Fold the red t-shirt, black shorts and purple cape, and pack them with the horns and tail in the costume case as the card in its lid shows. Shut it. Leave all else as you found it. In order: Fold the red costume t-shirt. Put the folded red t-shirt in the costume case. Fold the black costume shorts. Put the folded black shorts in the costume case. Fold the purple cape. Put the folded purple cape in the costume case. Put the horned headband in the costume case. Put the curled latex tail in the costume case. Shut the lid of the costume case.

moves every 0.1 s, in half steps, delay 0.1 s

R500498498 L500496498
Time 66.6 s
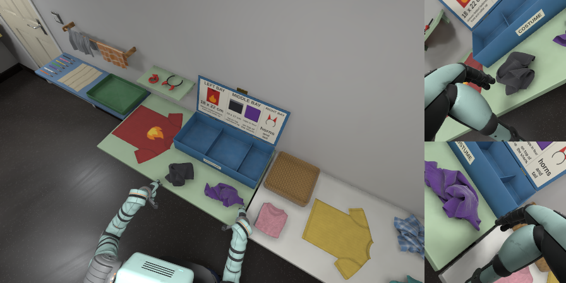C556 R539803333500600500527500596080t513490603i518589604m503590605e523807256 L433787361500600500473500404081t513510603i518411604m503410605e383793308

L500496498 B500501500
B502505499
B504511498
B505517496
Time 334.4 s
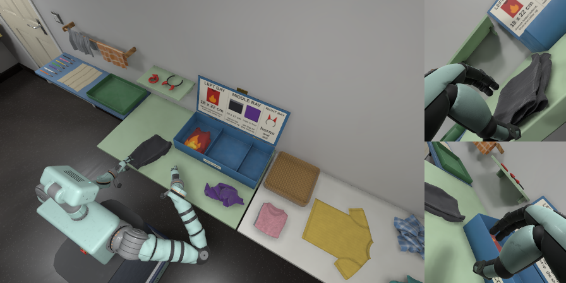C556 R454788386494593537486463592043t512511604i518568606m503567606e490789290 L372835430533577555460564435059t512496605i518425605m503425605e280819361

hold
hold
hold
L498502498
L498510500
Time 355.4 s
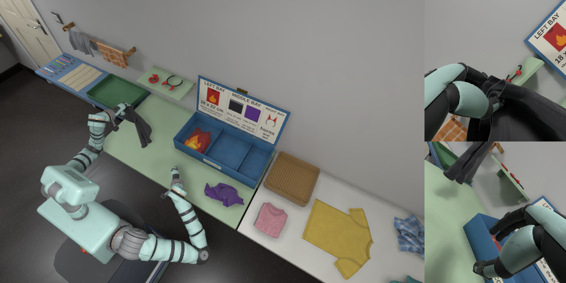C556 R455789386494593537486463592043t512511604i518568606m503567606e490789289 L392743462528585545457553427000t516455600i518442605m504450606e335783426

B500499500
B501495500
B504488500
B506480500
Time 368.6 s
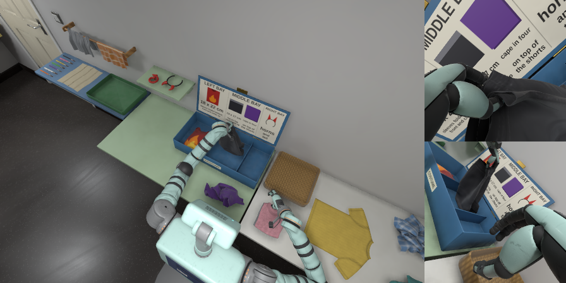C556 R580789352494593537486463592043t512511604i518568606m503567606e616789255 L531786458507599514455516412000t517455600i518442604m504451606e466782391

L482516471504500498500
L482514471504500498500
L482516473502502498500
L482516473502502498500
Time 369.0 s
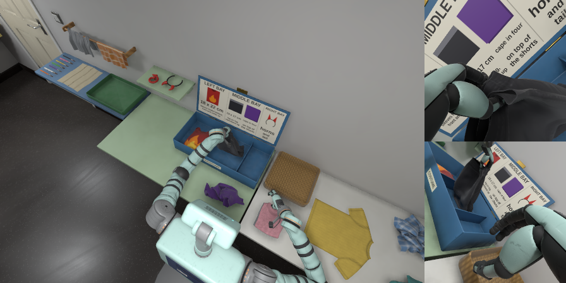C556 R580789352494593537486463592043t512511604i518568606m503567606e616789255 L527791452509598518454520413000t517455600i518442604m504451606e459791387

L482516473502502498500
L482514473502502498500
L482514473502500498500
L482514473502500498500
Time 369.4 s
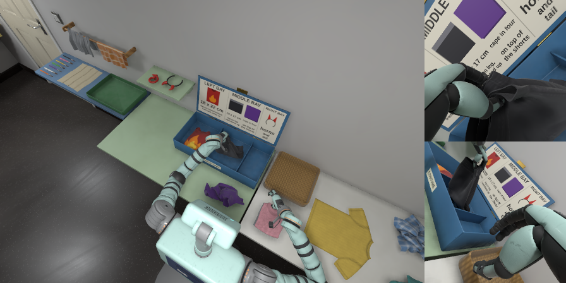C556 R580789352494593537486463592043t512511604i518568606m503567606e616789255 L524795447510598519453522414000t517455600i518442604m504451606e455796385

L482514473502502498500
L482514473502504498500
L482514473
L482512473502502498500
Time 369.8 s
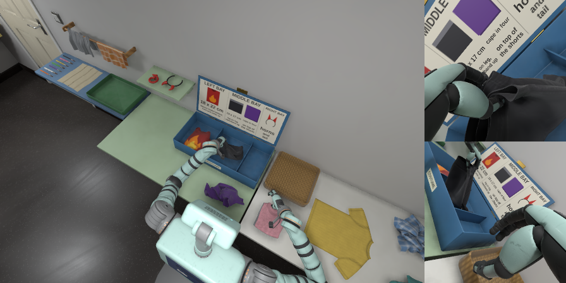C556 R580789352494593537486463592043t512511604i518568606m503567606e616789255 L520799441512597521453524415000t517455600i518442604m504451606e450802381

L482512473504502498500
L482512471502502498500e471514486
L482512473502504498500e473512486
L484508477e481512487
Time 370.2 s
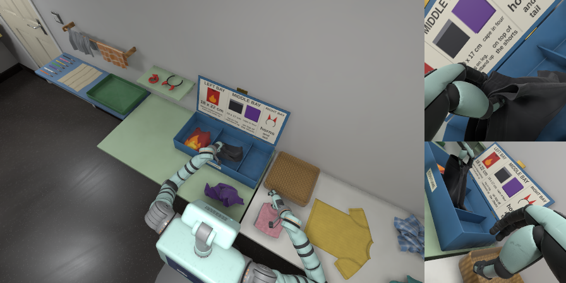C556 R580789352494593537486463592043t512511604i518568606m503567606e616789255 L516802434514596523451527417000t517455600i518442604m504451606e443807376

L489504483
L495502492
hold
hold
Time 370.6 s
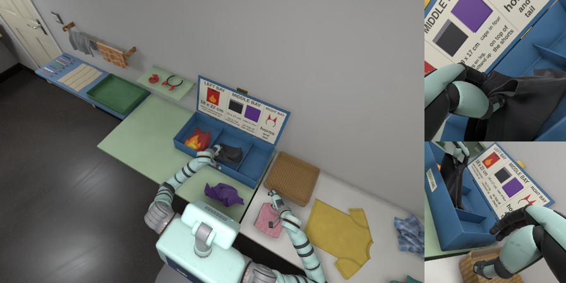C556 R580789352494593537486463592043t512511604i518568606m503567606e616789255 L514804431514596524451528418000t517455600i518442604m504451606e441809374

hold
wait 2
L502496504498500502500
L507496513494500504500
L514498521490502505500
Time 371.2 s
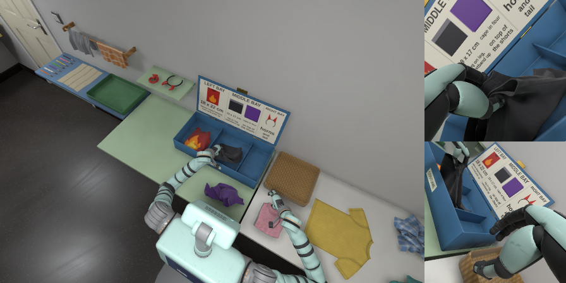C556 R580789352494593537486463592043t512511604i518568606m503567606e616789255 L515804432514596523450527417000t517455600i518442604m504451606e441808375

L518498527487502507500
L518498529489500507500
L516500527489500507500
L516502527489500507500
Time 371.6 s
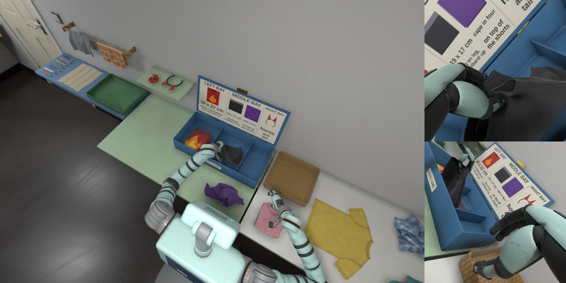C556 R580789352494593537486463592043t512511604i518568606m503567606e616789255 L518804438509599514449517416000t517455600i518442604m504451606e448803380

L516502527492500505500
L516504525494500504500
L514508525494500504500
L514510525494500504500
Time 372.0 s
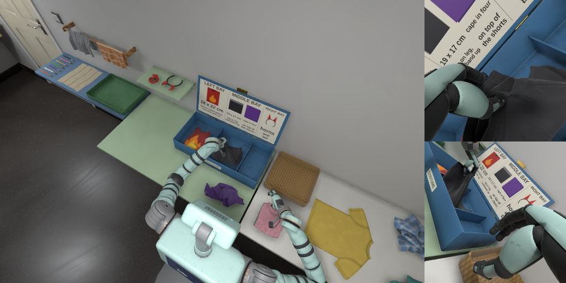C556 R580789352494593537486463592043t512511604i518568606m503567606e616789255 L522806444504600507448508415000t517455600i518442604m504451606e454798384

L514512525496500504500
L514514525496500504500
L514516523496500502500
L512518523498500502500
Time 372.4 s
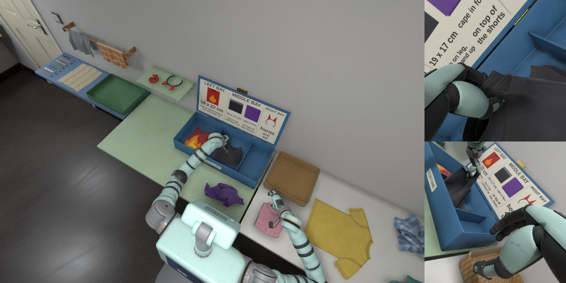C556 R580789352494593537486463592043t512511604i518568606m503567606e616789255 L526810450501600502448502415000t517455600i518442604m504451606e459793386

L512518521498500502500
L513518519
L511518519
L509520519
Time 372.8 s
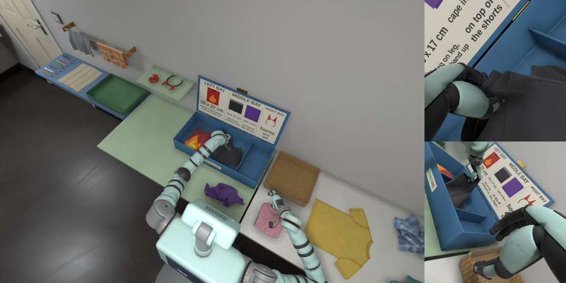C556 R580789352494593537486463592043t512511604i518568606m503567606e616789255 L529815456499600500448499415000t517455600i518442604m504451606e465789387

L511520519
L511522517
L509524515
L507524515
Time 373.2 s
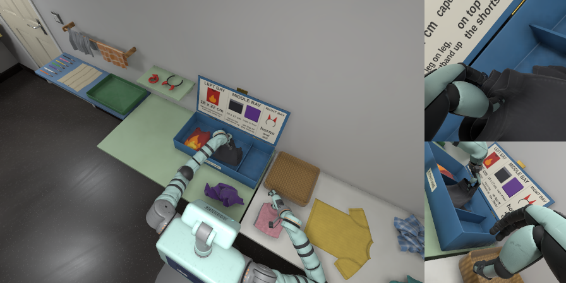C556 R580789352494593537486463592043t512511604i518568606m503567606e616789255 L532820459499600500448499415000t517455600i518442604m504451606e468787388

L507524515
L505518510
L504512506
L500504502
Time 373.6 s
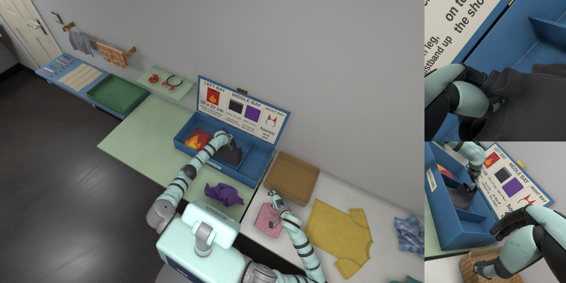C556 R580789352494593537486463592043t512511604i518568606m503567606e616789255 L534826463499600500448500415000t517455600i518442604m504451606e472783388

hold
hold
hold
hold
R498502500e508490499 L498494498
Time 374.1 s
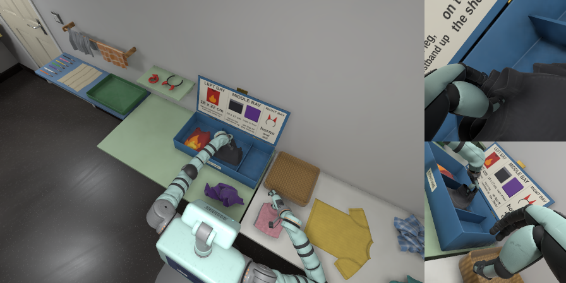C556 R580789352494593537486463592043t512511604i518568606m503567606e616789255 L534827464500600500448500415000t517455600i518442604m504451606e473783388

R498510500e517478493 Le500510504
R498518498e521478494 Le495522508
R500524500e520486496 L498494498e493532512
R500528500e520494500 Le493538514
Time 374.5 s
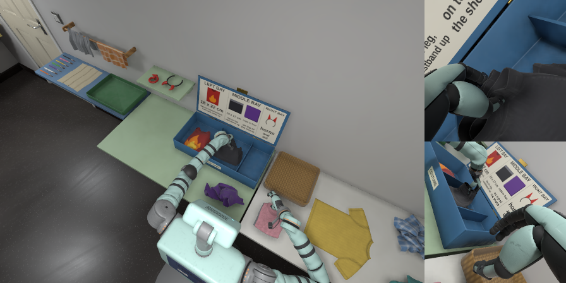C556 R580792352494593537486463592043t512511604i518568606m503567606e619785253 L534827463500600500448500415000t517455600i518442604m504451606e472786389

R498532500e518500499 Le495542514
R498532498500500500500e518504501 Le497542516
R498532498e516506501 Le499540516
R496528498e514506503 L498494498e501536514
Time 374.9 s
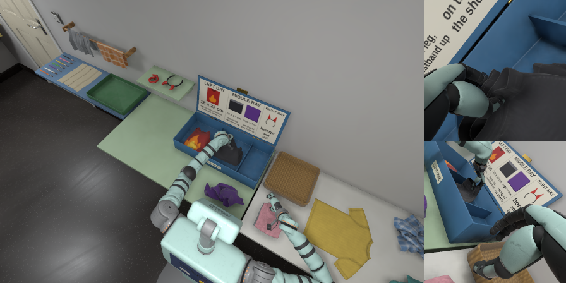C556 R581801352494593536486463592043t512511604i518568606m503567606e623785253 L534827464499600500448500415000t517455600i518442604m504451606e470795392

R496522498e512504503 L498496498e503530512
R498516498e510500503 Le503522510
R498510498e508494499 L498496498
R496502496e504490500
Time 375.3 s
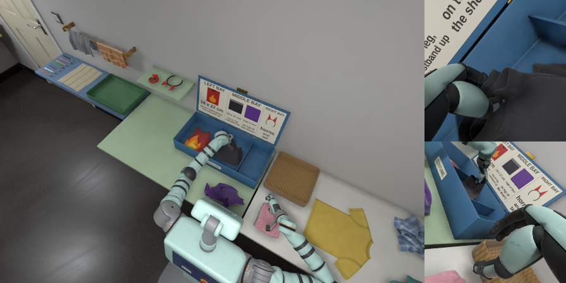C556 R580806352494593536486463592043t512511604i518568606m503567606e626785253 L534827464500600500448500415000t517455600i518442604m504451606e470804395

Re502494502
hold
hold
hold
L500504500498498500500
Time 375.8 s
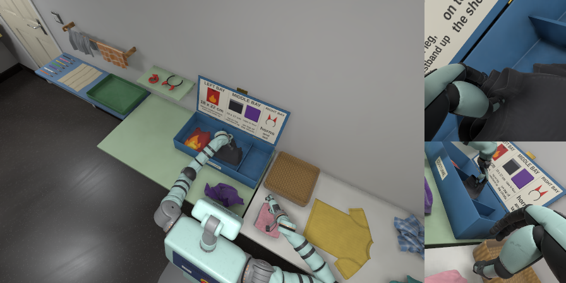C556 R580806352494593536486463592043t512511604i518568606m503567606e626783252 L534827464500600500448500415000t517455600i518442604m504451606e470804395

L502508504
L504510506498500500500
L505514508498500502500
L505516510498500502500
